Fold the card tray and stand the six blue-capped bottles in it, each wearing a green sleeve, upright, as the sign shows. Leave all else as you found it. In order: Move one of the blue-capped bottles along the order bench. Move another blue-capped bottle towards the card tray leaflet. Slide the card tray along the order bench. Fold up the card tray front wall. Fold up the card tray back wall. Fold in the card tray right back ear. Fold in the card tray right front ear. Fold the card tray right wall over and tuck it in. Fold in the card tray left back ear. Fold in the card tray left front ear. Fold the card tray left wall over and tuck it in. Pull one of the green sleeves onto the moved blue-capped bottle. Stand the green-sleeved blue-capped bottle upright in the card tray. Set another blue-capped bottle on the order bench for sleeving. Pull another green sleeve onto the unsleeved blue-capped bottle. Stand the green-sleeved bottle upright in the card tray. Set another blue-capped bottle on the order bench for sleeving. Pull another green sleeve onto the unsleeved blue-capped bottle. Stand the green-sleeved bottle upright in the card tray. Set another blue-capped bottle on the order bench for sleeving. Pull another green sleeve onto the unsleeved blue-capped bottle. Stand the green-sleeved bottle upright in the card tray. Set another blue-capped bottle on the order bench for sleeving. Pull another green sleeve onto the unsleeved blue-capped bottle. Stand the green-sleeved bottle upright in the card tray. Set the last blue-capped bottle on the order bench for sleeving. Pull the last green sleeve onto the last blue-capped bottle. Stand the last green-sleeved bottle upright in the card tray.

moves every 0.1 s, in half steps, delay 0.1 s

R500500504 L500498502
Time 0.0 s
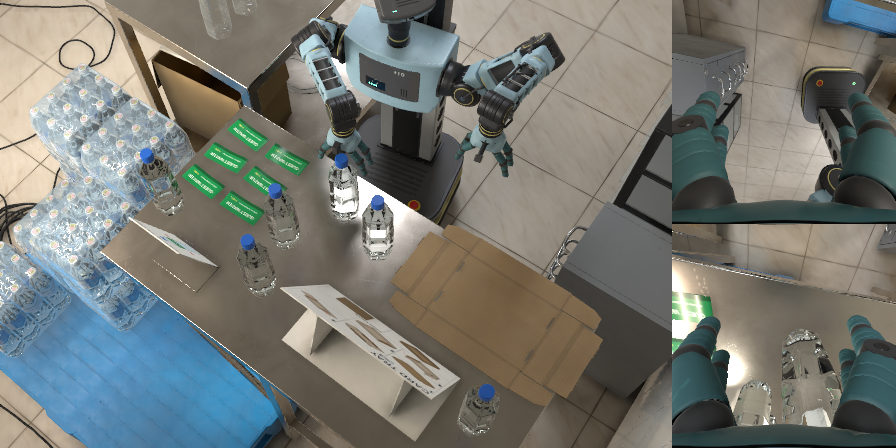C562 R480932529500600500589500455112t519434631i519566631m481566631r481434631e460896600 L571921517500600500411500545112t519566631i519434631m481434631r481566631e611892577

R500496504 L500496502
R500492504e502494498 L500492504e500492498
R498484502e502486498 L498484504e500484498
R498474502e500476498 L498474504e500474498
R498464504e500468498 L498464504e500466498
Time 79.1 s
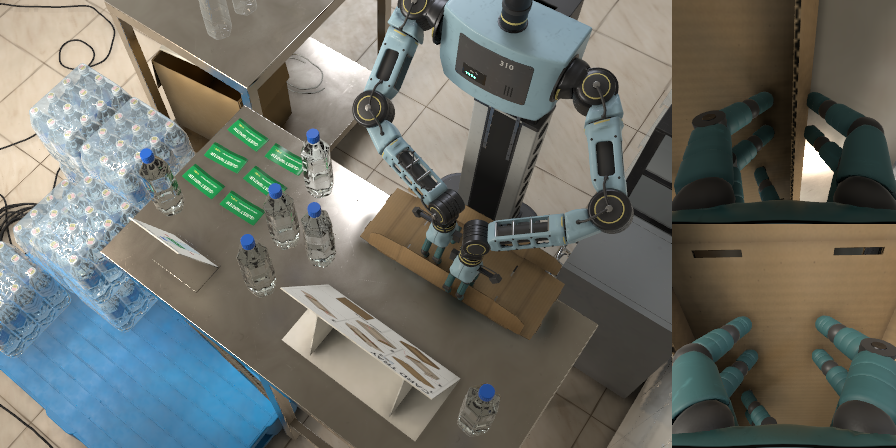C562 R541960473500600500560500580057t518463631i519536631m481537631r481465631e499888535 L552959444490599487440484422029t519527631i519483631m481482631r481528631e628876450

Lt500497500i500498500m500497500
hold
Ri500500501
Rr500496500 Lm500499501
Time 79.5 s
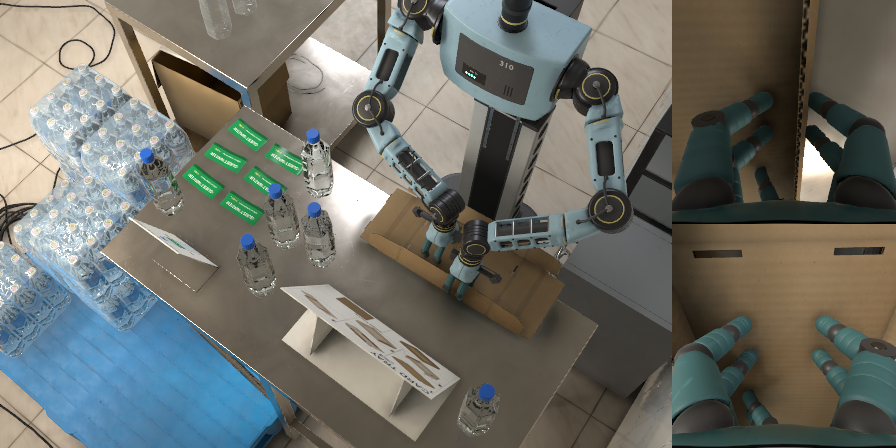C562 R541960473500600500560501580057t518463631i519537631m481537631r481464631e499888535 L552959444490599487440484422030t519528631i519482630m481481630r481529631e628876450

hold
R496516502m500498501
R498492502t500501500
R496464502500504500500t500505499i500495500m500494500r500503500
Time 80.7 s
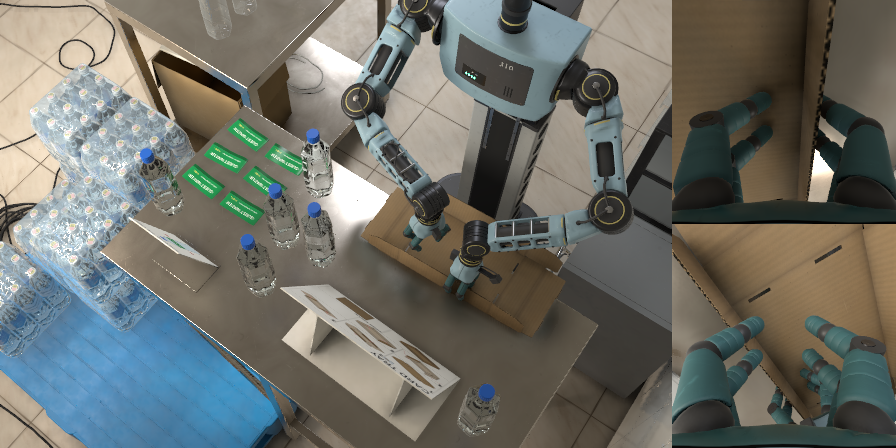C562 R528940471501600509592496538034t518475631i519526631m481526631r481471631e493881534 L552959444491599489440485421031t519528631i519481630m481481630r481529632e628876450

R364496484518600502500t500505500i500494500m500494500r500505500
R364516484518600504500t500505500i500494500m500494500r500506500
R378538486516594504500t500505500i500494500m500494500r500506500
R394556488514590504500t500505500i500494500m500494500r500506500
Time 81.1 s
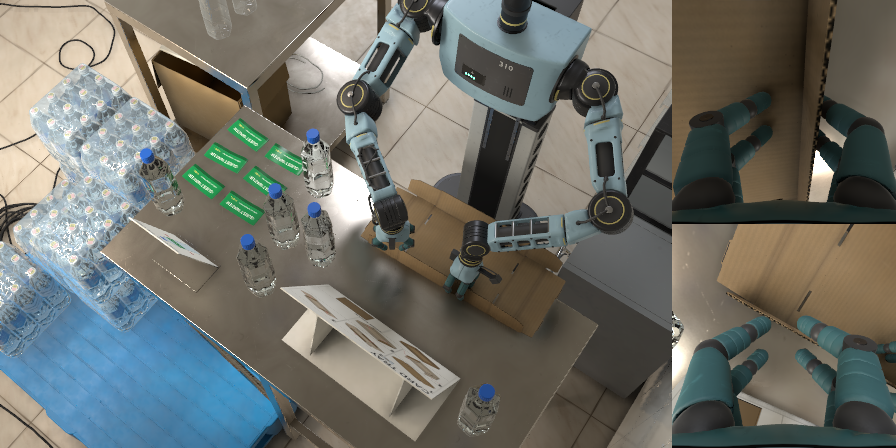C562 R505940468508598518598496479020t518482631i519518631m481518631r481478631e492879534 L552959444491599489440485421031t519528631i519481630m481481630r481529632e628876450

R422568492512578504500t500505500i500494500m500494500r500506500
R450572500510568504500t500505500i500494500m500494500r500506500
R482558522506546504500t500504500r500506500
R508536548t500503500r500506500
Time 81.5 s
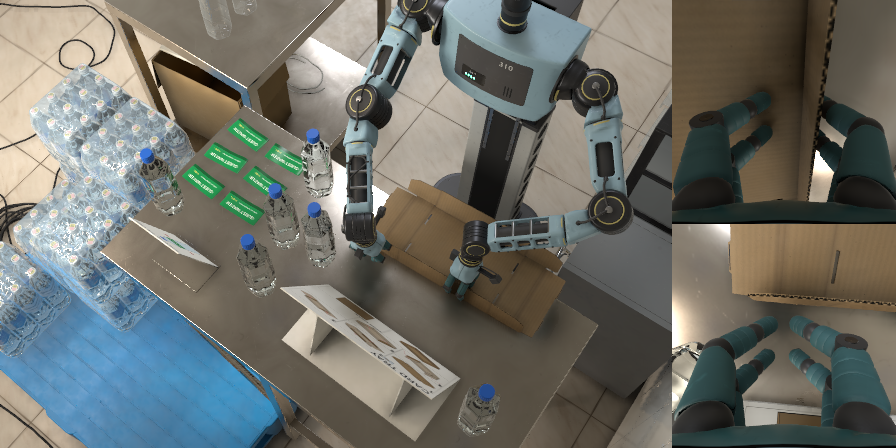C562 R495949467514597520584499446008t518488631i519512631m481512631r481484631e497879531 L552959444491599489440485421031t519528631i519481630m481481630r481529632e628876450

R532516570500510502500r500506500e428540576
R558504582
R582502578
R604500560502500498500
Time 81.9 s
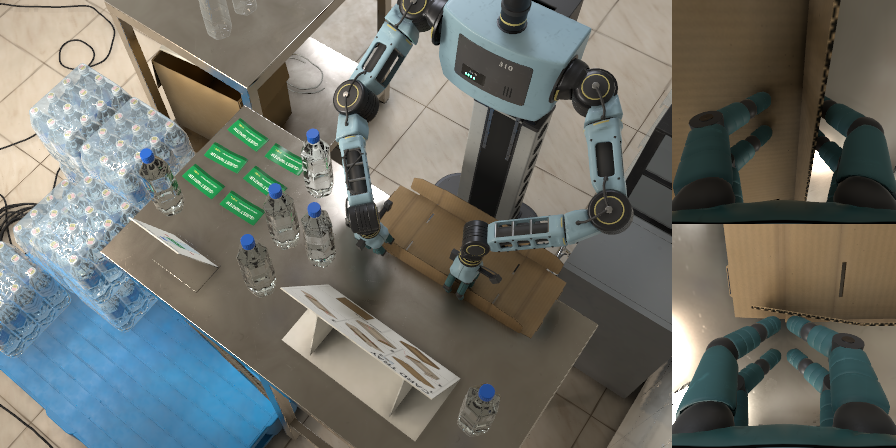C562 R500952476514597518579500439004t518490631i519510631m481510631r481490631e489884540 L552959445491599489440486421030t519527631i519481630m481480630r481527631e628876450

R612500534
R612500504 L500510498498500500500t500515500i500483501m500484501r500518500
R604502478i500506502 Lt500513500r500512500
R592500448i500508503 Li500481500m500483500r500510500
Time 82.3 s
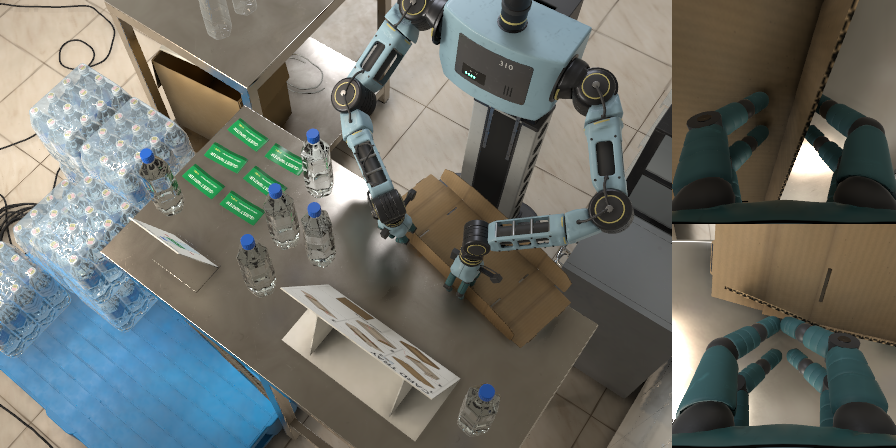C562 R516952482514597519579500439000t518490631i519505629m481510631r481490631e487889545 L553959445491599489439486422041t519532631i519476631m481473631r481532632e628875450

R574500434i500509503 Lt500511500i500474499m500478500r500511500
R550500438i500509503 Li500474498m500479499
R530500454i500507502 Li500474498m500480499
R514498474i500505502 Li500478498m500482499
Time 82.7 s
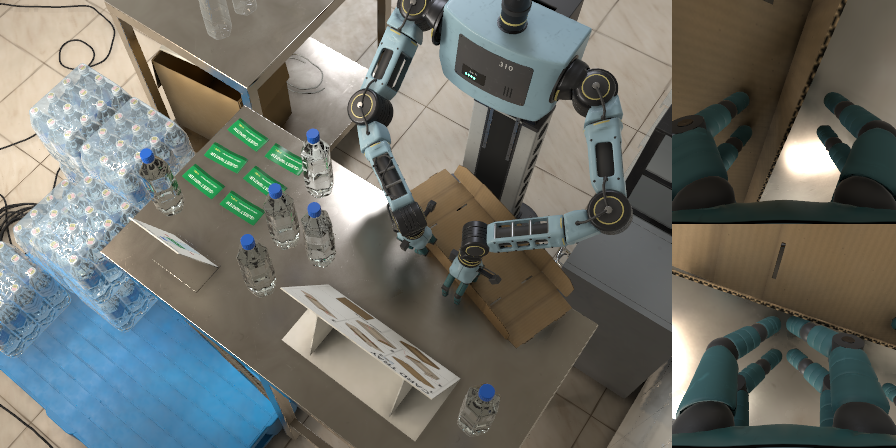C562 R527953473515597520579501439005t518490631i519511631m481510631r481490631e498888536 L552959444492599490439487422071t519545631i519458630m481457630r481544632e627875450

R506488494 Li500482498
R504462514 Lm500490500
R508438542i500500499 Li500492499m500494500
R518426578i500499499e432502550 Li500506502m500495501
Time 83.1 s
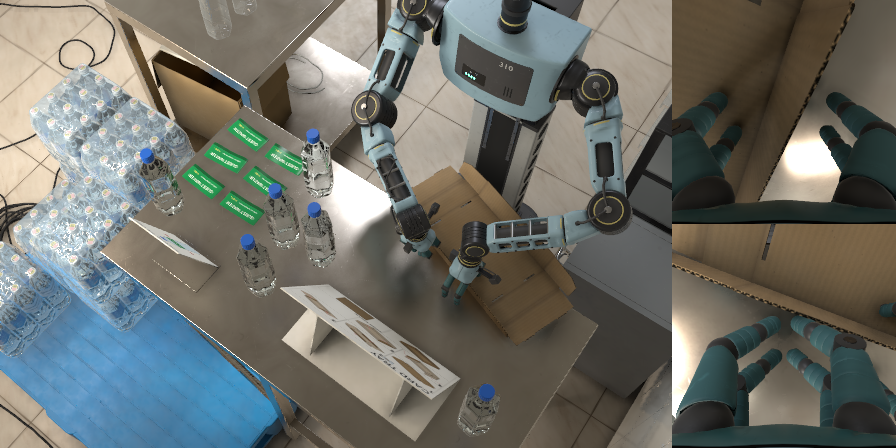C562 R528950471514597519579500439008t518490631i519514633m481510631r481490631e500887533 L552959444492599490439487421090t519546631i519440629m481449630r481546632e627875450

R526432616i500499499e422510570 Li500512503m500496501
R534448648i500498499 Li500513502m500497501
R536470668i500497500 Li500512501m500497501
R540490678i500497500 Li500512501m500497501
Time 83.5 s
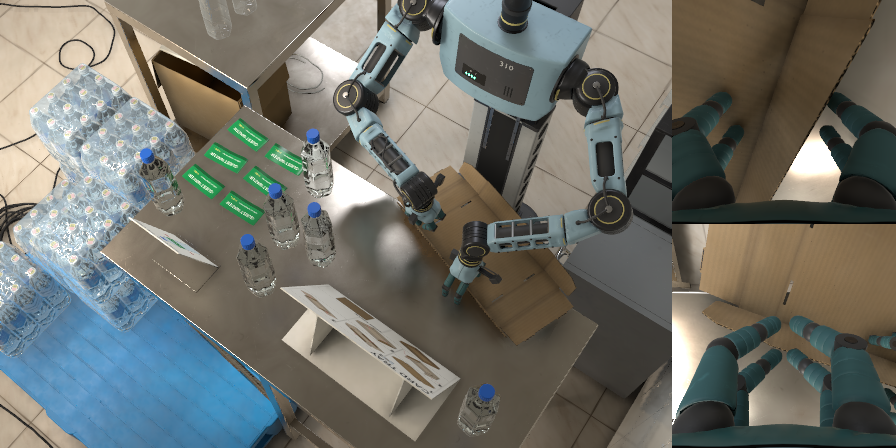C562 R532940488514597518579500439007t518490631i519513631m481510631r481490631e489888543 L552959445492599491440488421083t519546631i519447630m481451631r481546632e628875450

R540512676i500498500 Li500511501m500497501
R538532668 Li500509501m500498502
R534554648
R526572614 Lm500499502
